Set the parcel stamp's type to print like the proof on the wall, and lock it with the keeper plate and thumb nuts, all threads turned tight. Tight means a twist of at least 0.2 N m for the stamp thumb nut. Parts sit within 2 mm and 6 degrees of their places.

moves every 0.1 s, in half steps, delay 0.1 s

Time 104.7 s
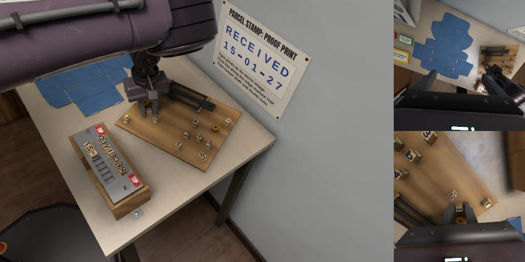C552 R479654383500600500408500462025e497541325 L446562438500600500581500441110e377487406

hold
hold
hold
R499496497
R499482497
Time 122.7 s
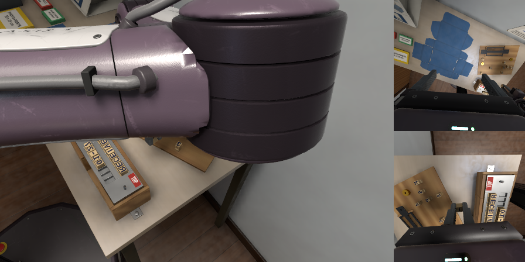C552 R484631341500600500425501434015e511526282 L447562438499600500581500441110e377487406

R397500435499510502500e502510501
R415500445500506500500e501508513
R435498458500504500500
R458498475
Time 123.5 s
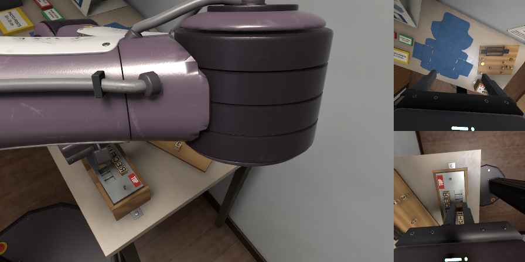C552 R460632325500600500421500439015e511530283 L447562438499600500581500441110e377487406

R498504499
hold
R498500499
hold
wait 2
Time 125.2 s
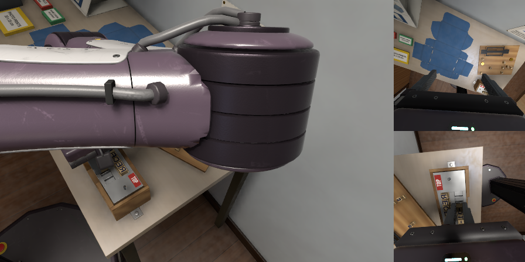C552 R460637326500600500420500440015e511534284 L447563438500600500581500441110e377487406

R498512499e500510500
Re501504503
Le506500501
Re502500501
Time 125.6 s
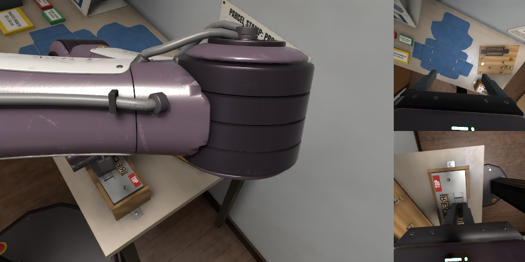C552 R460639326500600500420500440015e511536284 L447563438499600500581500442110e377488405

hold
hold
R498500499500500500510
hold
hold
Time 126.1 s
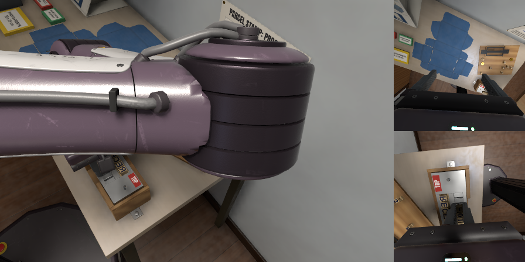C552 R460639326500600500420500440015e511536284 L447562438499600500581500441110e377487406

hold
hold
hold
R498496499
R498482499
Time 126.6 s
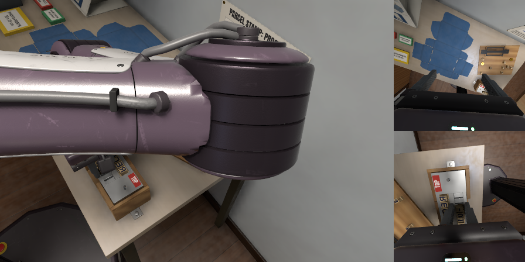C552 R460639326500600500420500440025e511536284 L447562438500600500581500441110e377487406

R499468502
R511470509500498500500
R531482520498494499500
R558492537498492499500
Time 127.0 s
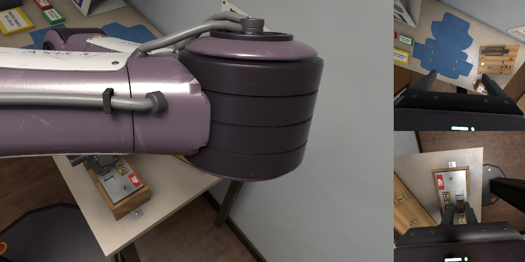C552 R461634327500600500421500439025e511533282 L447562438500600500581500441110e377487406

R580498552500490500500
R593506561500488500500
R599512563501488498500
R600522566501486498500e499496537
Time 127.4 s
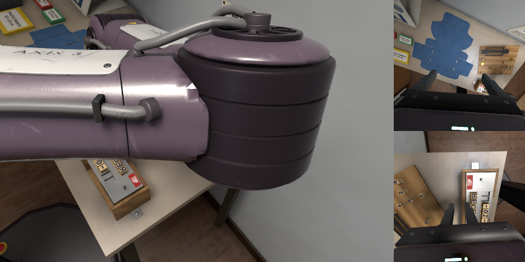C552 R478634337500600500425499433025e511532281 L447562438500600500581500441110e377487406

R600532566500486500500
R602538567500488500500
R598540565503488499500
R583534554503488499500
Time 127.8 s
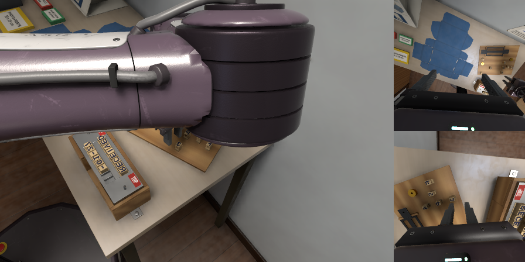C552 R501641352499600499432499426025e511533290 L447562438500600500581500441110e377487406

R561524540501492498500
R533514523501496498500
R515506511501498498500
R504504502
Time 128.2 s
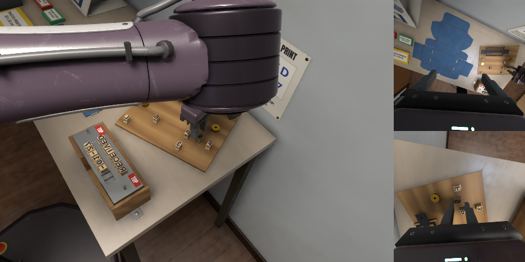C552 R515647362499600500437500422025e509536299 L447563438499600500581500441110e377487406

R498504499
R498504499
R498502499
hold
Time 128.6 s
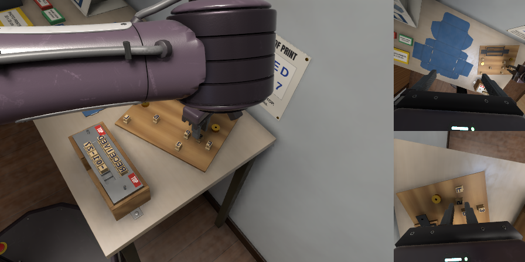C552 R516648362500600500438500422025e509537300 L447562438500600500581500441110e377487406

hold
hold
hold
R498506499500496500500
R498516499500494500500
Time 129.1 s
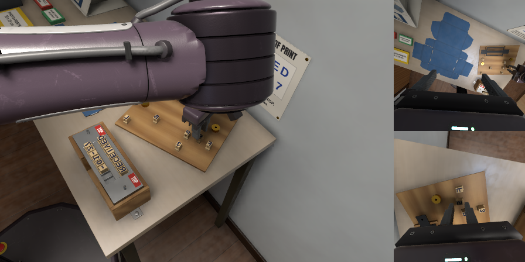C552 R516649362500600500438500422025e509537300 L447562438500600500581500441110e377487406

R496522498
R496522498500500500475
R496514498
R498502499
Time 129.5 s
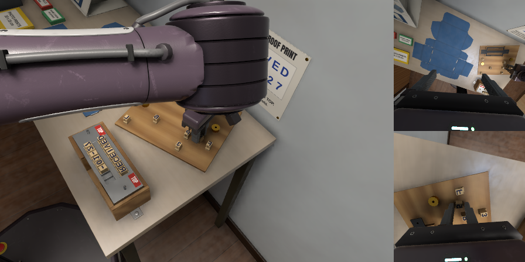C552 R516654362500600500439500420025e508539302 L447562438500600500581500441110e377487406

hold
hold
hold
R498496499
R498482499
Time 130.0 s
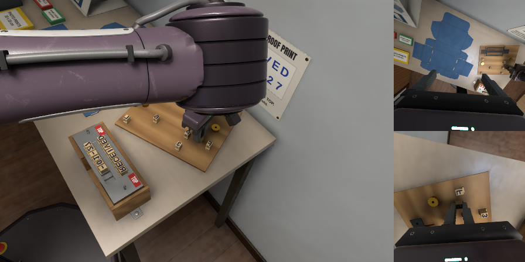C552 R516654362500600500439500420015e508540302 L447562438500600500581500441110e377487406

R498462499
R498434499
R495416496500502500500
R488418493500514500500
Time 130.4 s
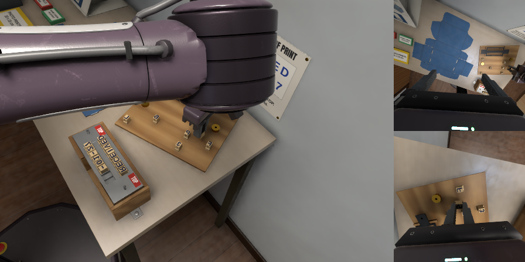C552 R516646362500600500439500421015e509535299 L447562438499600500581500441110e377487406

R480434485498532499500
R468458477498556499500e503486479
R457480468500576500500e504500471
R449492462500590500500e505510469
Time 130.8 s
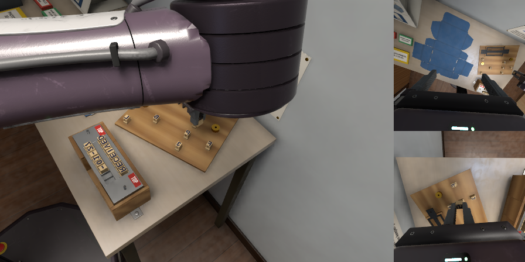C552 R512632359500600500422500438015e510529292 L447562438500600500581500441110e377487406

R443498460499598502500
R442500459500600500500
R442502457500600500500
R443500460500600500500
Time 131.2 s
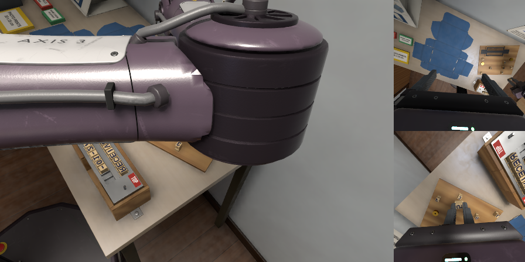C552 R501631351500600500400500505015e511532284 L447562438499600500581500442110e377486406

R443498460500602500500
R443498460500602500500e501512478
R442500459499602502500e499506482 Le510508498
R443500460500600500500e499508487
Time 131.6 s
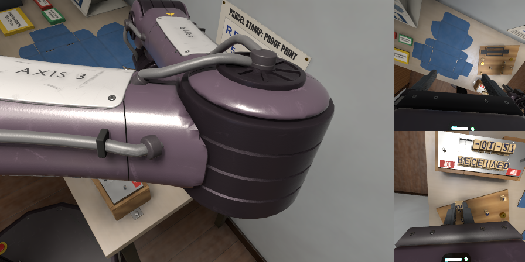C552 R489631342500600500432500573015e511536277 L447562438499600500581500441110e377487406

R443500460500600500500e499510487
R443500460500602500500
R443498460500602500500
R443500460499602502500
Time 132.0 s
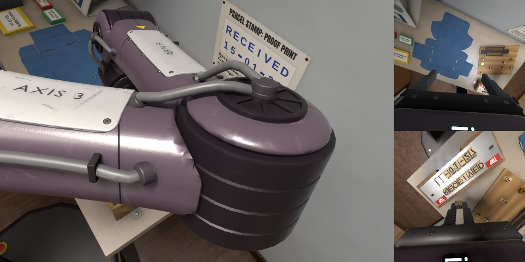C552 R477631333500600500502500600015e511538273 L447562438500600500581500441110e377487406

R443500460499598502500e499504502
R454500466500582500500e502488510
R465498476500562500500
R476498485500540500500
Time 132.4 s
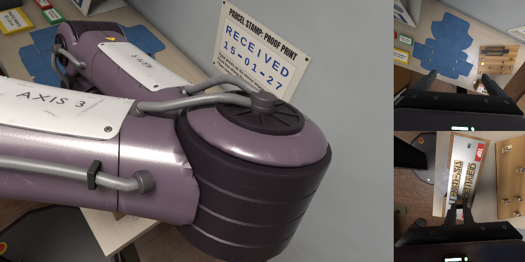C552 R467631325500600500561500579015e511539272 L447562438499600500581500441110e377487406

R488500493500520500500
R495504496
R496508498
R498508499
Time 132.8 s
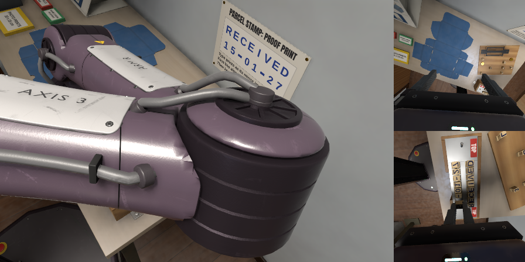C552 R463632323500600500579500561015e511539273 L447562438500600500581500441110e377487406

R498506499500500500500
hold
hold
hold
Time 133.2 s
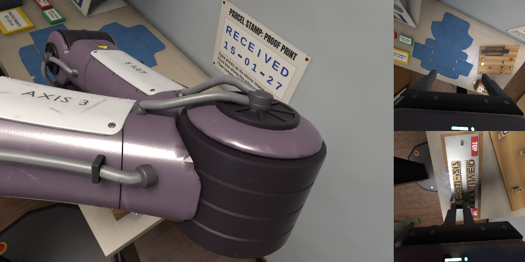C552 R463633323500600500579500561015e511540273 L447562438499600500581500441110e377487406

R498508499
R498518499
R498520499
R498518499
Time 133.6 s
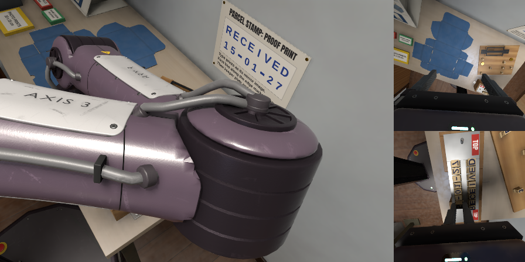C552 R463636323500600500579500561015e511541273 L447562438500600500581500441110e377487406

R498514499
R496512498
hold
hold
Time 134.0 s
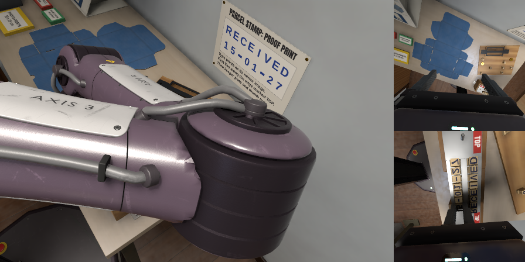C552 R463639323500600500579500561015e510543273 L447562438500600500581500441110e377487406

hold
R498498499500500500510
hold
hold
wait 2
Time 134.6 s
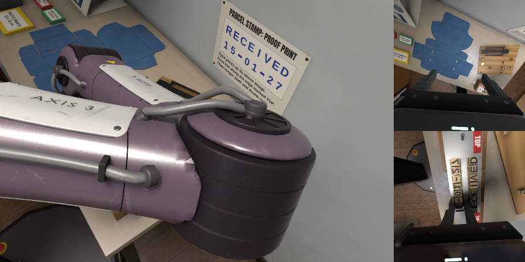C552 R463639322500600500579500561025e510543273 L447562438500600500581500441110e377487406

hold
R498490499
R498474499
R500468511500506500500
R503476528500514500500
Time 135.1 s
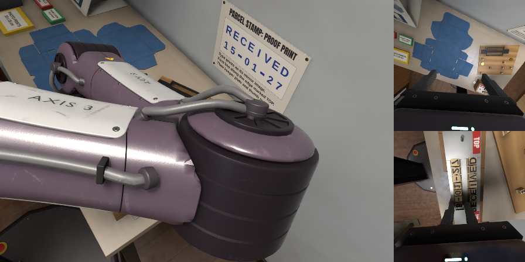C552 R463638322500600500579500561025e510542273 L447562438499600500581500441110e377487406

R508488552498526499500
R514496583498538499500e502484584
R518498604500548500500e497472597
R521498616500556500500
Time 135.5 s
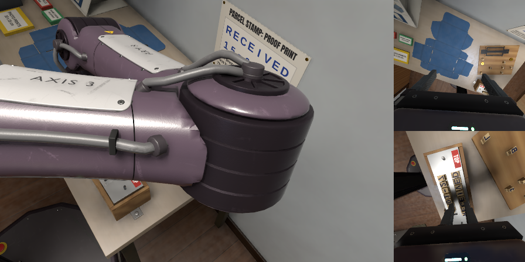C552 R465634334500600500590500544025e511540283 L447562437500600500581500441110e377487406

R522502619501558498500
R521508621503558499500
R524516620502558501500
R522528619500558500500e463522589
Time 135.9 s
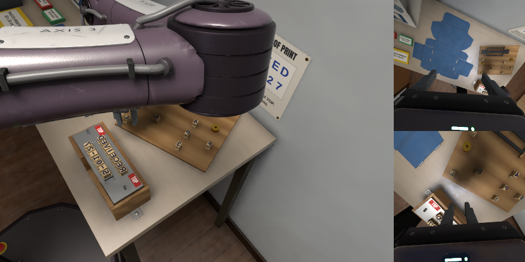C552 R470635360500600500600500502025e508539303 L447563438500600500581500441110e377487406

R524536620501558498500e453528593
R524540620501558498500e443534591
R521538607503552499500e440530583
R517530586503542499500e441530566
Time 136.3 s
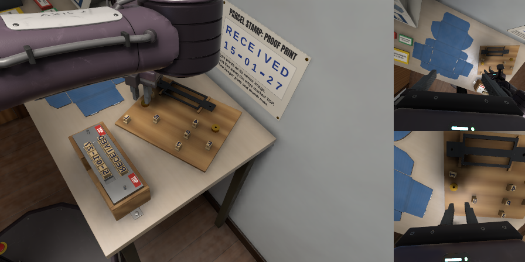C552 R475641384500600499593500464025e498545323 L447562438500600500581500441110e377487406

R513520556503528499500e453524547
R508510527503514499500
R505506509501506498500
R502506501
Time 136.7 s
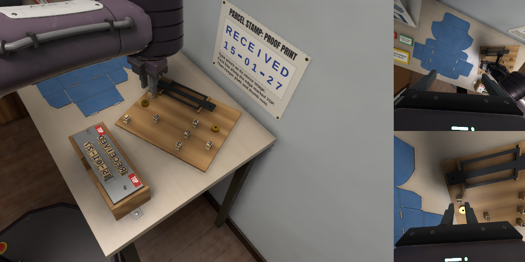C552 R478647401500600500579500439025e488550333 L446563438500600500581500441110e377487406

R499506497
hold
hold
hold
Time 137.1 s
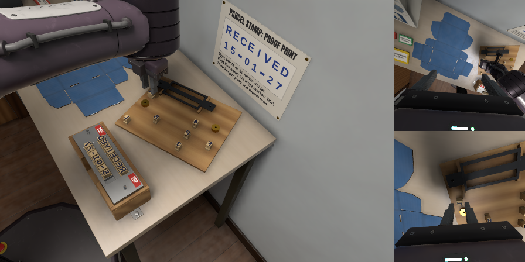C552 R479648402500600500578500438025e487550334 L446562438500600500581500441110e377487406

hold
hold
R502498496
hold
R500498496
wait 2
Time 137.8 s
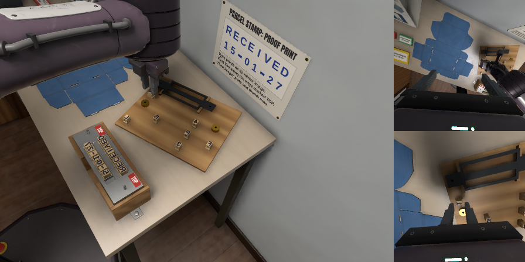C552 R479648402500600500579500438025e488550334 L446562438500600500581500441110e377487406

R499508497
R497518497500498500500
R497524497
R499520497500498500475
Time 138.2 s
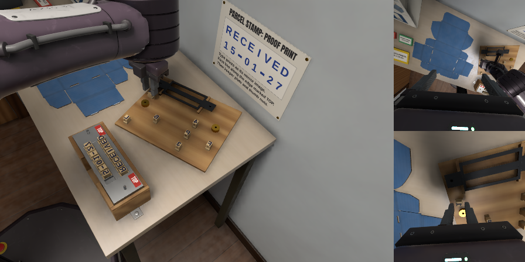C552 R479651401500600500579500439025e487551334 L446562438500600500581500441110e377487406

R500512496
hold
hold
R499498497
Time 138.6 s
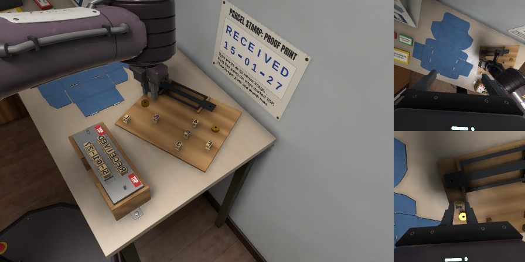C552 R479654401500600500580500439025e486553335 L446562438500600500581500441110e377487406

hold
R499496497
R499482497
R499462497
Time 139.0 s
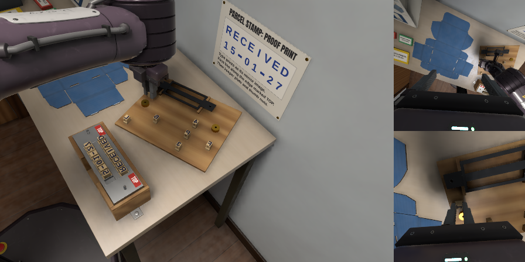C552 R479654401500600500579500439015e486553335 L446562438500600500581500441110e377487406

R499436497
R500416496e517454490
R496418479500492500500e524438484
R493432457500482500500e531434474
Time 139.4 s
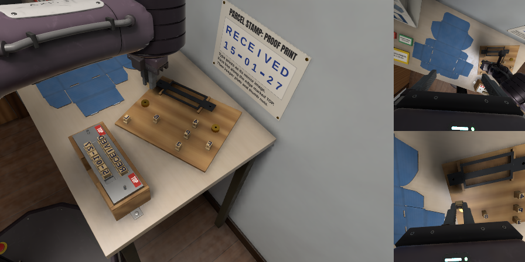C552 R479641401500600500579500439015e490546333 L446562438500600500581500441110e377487406

R487458425500468500500e540444454 Le512504499
R483480399497456501500e547462438
R480494382499448502500e546482424
R479500373499444502500e542484420
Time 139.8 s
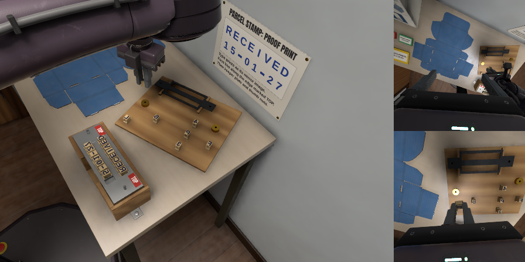C552 R476631387501600500591500459015e499534322 L446562438500600500581500441110e377487406

R478502370498442499500e535488419
R478500372498442499500e529492419
R475500373497442501500e524494416
R475500373499442502500
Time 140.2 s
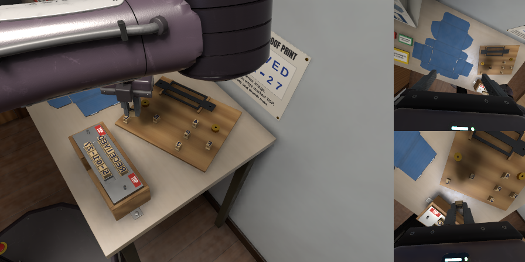C552 R472631359501600500600499502015e508531303 L447562438500600500581500441110e377487406

R476500371500442500500
R478498377498444499500
R480500397498454499500
R485500424500464500500
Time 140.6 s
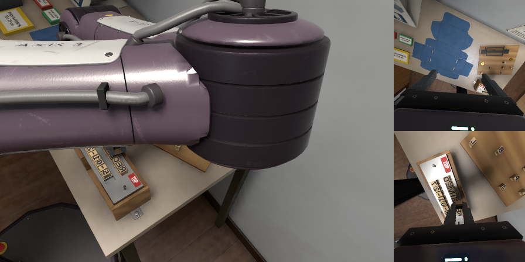C552 R467631331500600500590500544015e511531281 L447562438500600500581500442110e377488405

R490500452498478499500
R494500478498490499500
R497506492
R499510497500498500500
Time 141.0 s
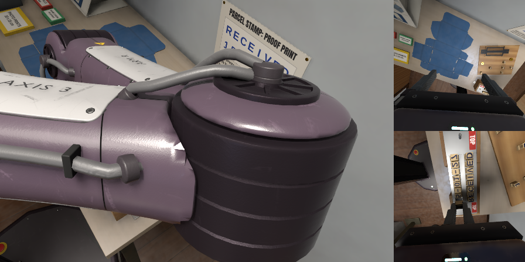C552 R465631320500600500580500560015e510533270 L447562437499600500581500441110e377488405

R498508499
R496504498
hold
R497500501
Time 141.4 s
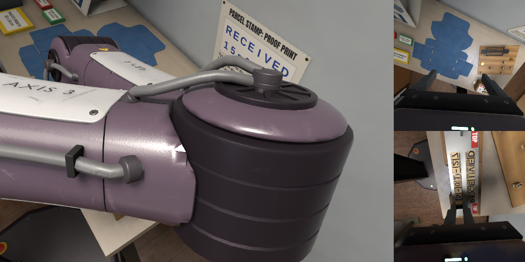C552 R465633319500600500579500561015e510534270 L447562438499600500581500441110e377488405

hold
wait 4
R497498501
hold
R497500501
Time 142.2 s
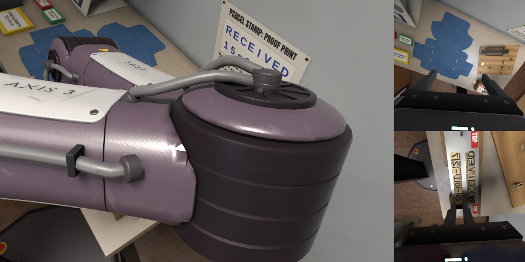C552 R465633319500600500579500561015e510534270 L447562438499600500581500441110e377488405

hold
hold
R496508500
R496516500
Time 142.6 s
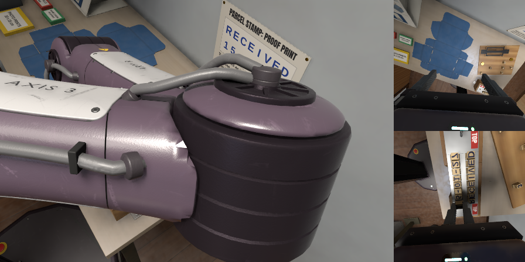C552 R465633320500600500579500561015e510534270 L447562438499600500581500441110e377488405

R498518499
R498518499
R498516499e501518498
R496512498e498522495
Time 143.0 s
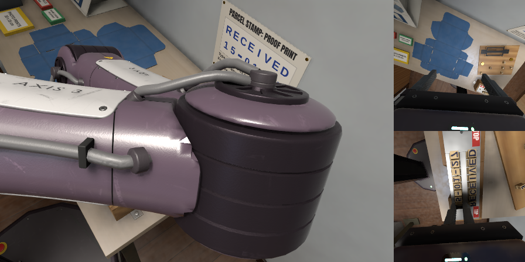C552 R465637320500600500579500561015e511536272 L447562438499600500581500441110e377488405

Re499512497
R498502499
hold
hold
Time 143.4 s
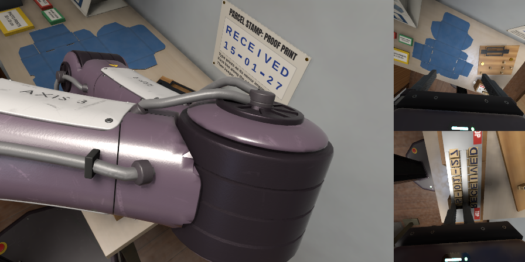C552 R465639320500600500579500561015e510539271 L447562438499600500581500441110e377487406

R498500499500500500510
hold
hold
hold
hold
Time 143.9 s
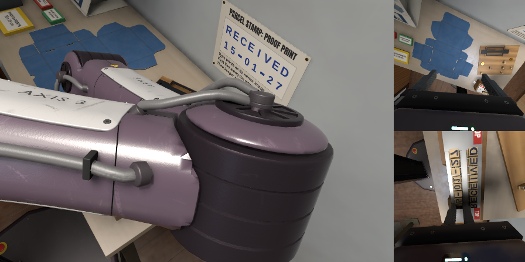C552 R465639320500600500579500561022e510539271 L447562438500600500581500441110e377487406

hold
R496488500
R496472500
R503468508500500500540
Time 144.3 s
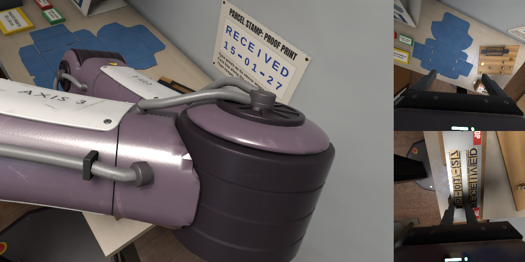C552 R465638320500600500579500561025e510538271 L447562438499600500581500441110e377487406

R514476524500498500540
R528488545500494500539
R544494569501490498500
R556500586500486500500e504486561
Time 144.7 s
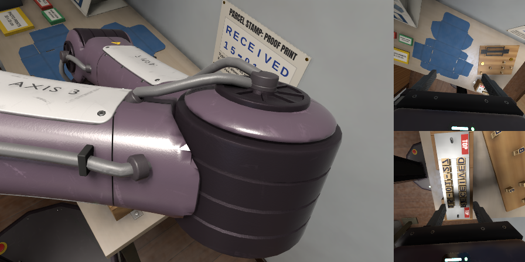C552 R468634325500600500578500562065e511536272 L447562437500600500581500441110e377487406

R562504597500486500500e501486572
R565510601501486498500
R564514603501484498500
R565520601500484500500
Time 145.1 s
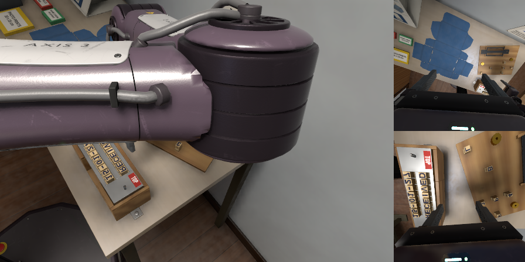C552 R484635349500600500570500571078e511534286 L447563438499600500581500441110e377487406

R567522601500486500500e484508587
R567524601501486498500e477508592
R567524601503486499500e470516592
R564522598503486499500e463522595
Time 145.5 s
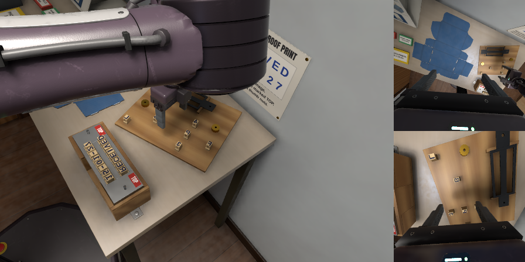C552 R497640369500600499562501578078e507535305 L447562438500600500581500441110e377487406

R560522592501486498500e448524599
R555520583501488498500e439530600
R546518568501490498500e433538588
R538512554501492498500e429538576
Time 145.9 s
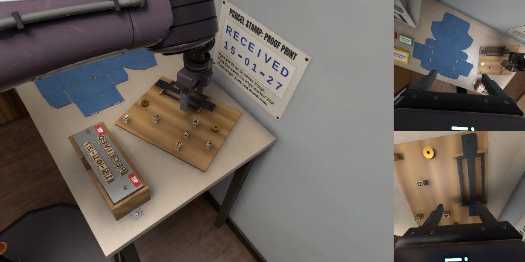C552 R512646391499600499553501585078e497540325 L447563438500600500581500441110e377487406

R521504531501494498500e445528550
R507500514e466522527
R502504501e481518513
R500506496e485514509
